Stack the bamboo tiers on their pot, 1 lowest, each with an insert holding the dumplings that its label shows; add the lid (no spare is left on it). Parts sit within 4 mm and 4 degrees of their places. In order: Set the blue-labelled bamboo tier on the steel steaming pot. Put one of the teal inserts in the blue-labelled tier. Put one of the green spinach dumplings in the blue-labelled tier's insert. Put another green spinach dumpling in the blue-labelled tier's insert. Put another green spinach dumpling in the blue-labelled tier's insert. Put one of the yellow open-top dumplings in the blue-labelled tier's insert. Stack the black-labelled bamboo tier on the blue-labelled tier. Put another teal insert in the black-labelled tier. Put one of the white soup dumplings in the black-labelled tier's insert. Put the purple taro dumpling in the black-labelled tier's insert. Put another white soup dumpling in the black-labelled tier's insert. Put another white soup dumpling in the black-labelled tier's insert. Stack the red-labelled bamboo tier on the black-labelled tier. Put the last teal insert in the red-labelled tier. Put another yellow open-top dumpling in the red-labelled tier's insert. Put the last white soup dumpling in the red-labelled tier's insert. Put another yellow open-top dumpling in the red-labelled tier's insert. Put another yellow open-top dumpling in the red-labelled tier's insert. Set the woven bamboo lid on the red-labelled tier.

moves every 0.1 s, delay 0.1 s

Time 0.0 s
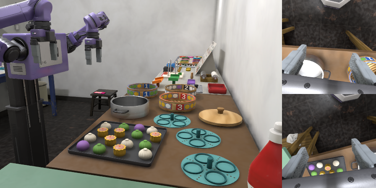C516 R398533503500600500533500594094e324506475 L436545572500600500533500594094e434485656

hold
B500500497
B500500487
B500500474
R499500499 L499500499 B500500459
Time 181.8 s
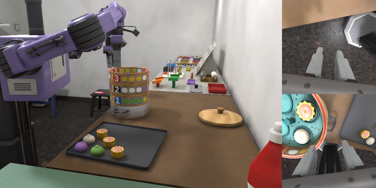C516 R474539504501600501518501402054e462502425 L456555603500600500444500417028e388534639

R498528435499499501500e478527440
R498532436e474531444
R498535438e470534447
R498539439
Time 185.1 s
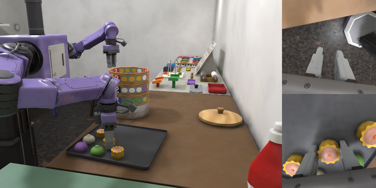C516 R472601442500600500520500402047e421534376 L456555603500600500444500417028e388534639

R500499500500500500497
hold
R500500500500500500497
hold
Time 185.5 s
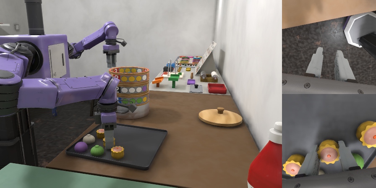C516 R472600442500600500520500402041e421534376 L456555603500600500444500417028e388534639

hold
R500499500
R500493500500500500497
R500484500
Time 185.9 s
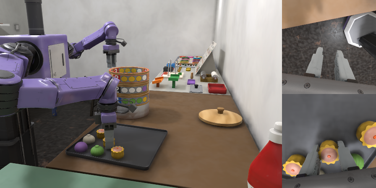C516 R472601442500600500520500402038e421534376 L456555603500600500444500417028e388534639

R500469500
R500456502
R502447511
R505443522e524491510
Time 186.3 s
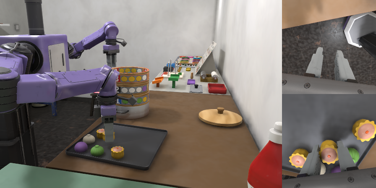C516 R472592442500600500520500402036e420531376 L456555603500600500444500417028e388534639

R509444533500499500500
R511446540
R512450546500498500500
R513452549
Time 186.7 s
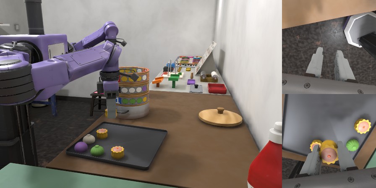C516 R475573451500600500521500402036e430528380 L456555603500600500444500417028e388534639

R513455551500498500500
R514457553e543473542
R514460554500498500500e540472548
R514462556e535473549
